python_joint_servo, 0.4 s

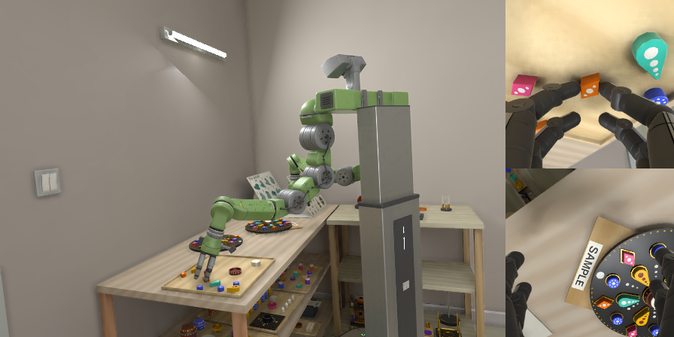R joints -19 -8 71 50 121 147 49, 495 -55 118, 0 0 -100, 0 100 0, 126, tips 18 -74 147, 18 74 147, -18 74 147, -18 -74 147. L joints 84 1 47 51 39 -96 -88, 183 736 30, 21 32 -93, -84 54 0, 17, tips 18 16 147, 18 -17 147, -18 -17 146, -18 18 146. Torso joints 693. Base. Camera -940 1307 497, 80 -60 -7, -60 -80 -7
right.servo_j([-0.328, -0.148, 1.243, 0.866, 2.104, 2.569, 0.860])
right.gripper.move(0.126)
right.move_thumb(0.018, -0.074, 0.147)
right.move_index(0.018, 0.074, 0.147)
right.move_middle(-0.018, 0.074, 0.147)
right.move_ring(-0.018, -0.074, 0.147)
left.servo_j([1.463, 0.022, 0.828, 0.895, 0.682, -1.674, -1.528])
left.gripper.move(0.017)
left.move_thumb(0.018, 0.016, 0.147)
left.move_index(0.018, -0.017, 0.147)
left.move_middle(-0.018, -0.017, 0.146)
left.move_ring(-0.018, 0.018, 0.146)
torso.move(0.693)
base.move(0.000, 0.000, 0.000)

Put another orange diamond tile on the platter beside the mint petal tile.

left.servo_j([1.461, 0.024, 0.826, 0.892, 0.678, -1.670, -1.523])
left.gripper.move(0.000)
left.move_thumb(0.018, -0.001, 0.139)
left.move_index(0.018, 0.006, 0.136)
left.move_middle(-0.018, 0.006, 0.137)
left.move_ring(-0.018, -0.005, 0.137)
